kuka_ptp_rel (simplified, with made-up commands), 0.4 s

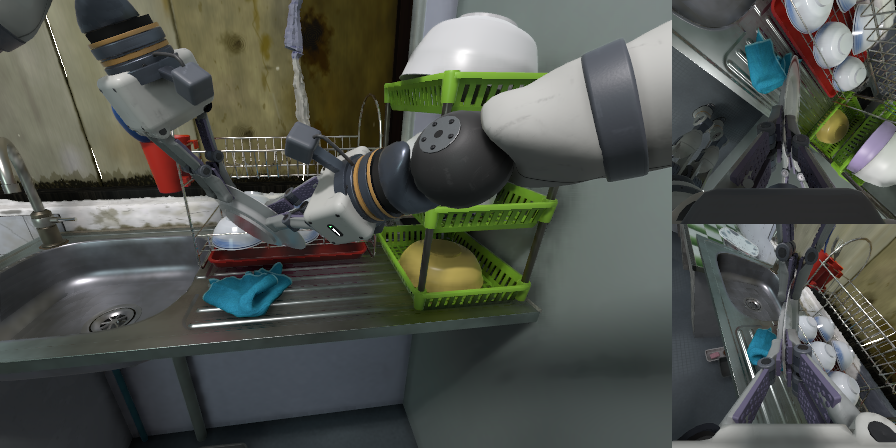R joints 154 8 54 101 5 -1 101, 425 170 198, 39 82 -43, 84 -13 53, 3. L joints 141 52 91 90 -72 -99 110, 428 252 236, 37 -16 -91, 84 -36 41, 2. Torso joints 428. Camera 111 21 336, 89 21 -39, 23 -97 0

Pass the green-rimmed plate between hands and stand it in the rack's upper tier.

R: PTP_REL {A1 -0.34, A2 0.02, A3 0.20, A4 -0.13, A5 0.00, A6 0.02, A7 -0.04}
R: GRIP(33.0)
L: PTP_REL {A1 -0.02, A2 -0.05, A3 -0.02, A4 0.07, A5 0.00, A6 0.07, A7 0.10}
L: GRIP(0.0)
